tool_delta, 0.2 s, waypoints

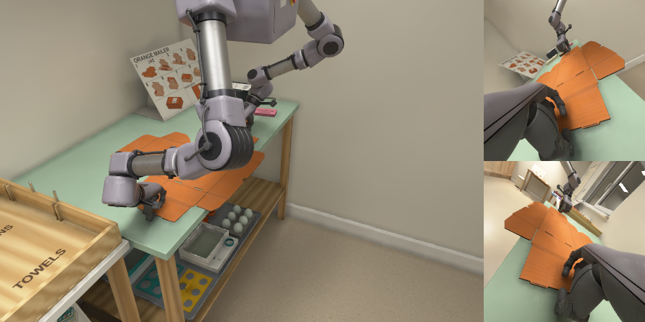R -8 686 1278, -13 98 -12, -71 -17 -68, 10, tips 16 29 109, 22 64 109, 5 44 74, -11 40 66, -27 37 60. L -262 685 804, 2 98 17, -18 17 -97, 11, tips 15 -27 110, 22 -64 109, 5 -44 75, -11 -40 66, -27 -38 59. Base. Camera 1430, 0 53 84, 100 1 0

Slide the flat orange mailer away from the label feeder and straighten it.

R501505490496501500490t503508497i500500500m500500501r500500500l500500501 L502494490504501499489t503488495i500500500m500500500r500500500l500500501 B500500500
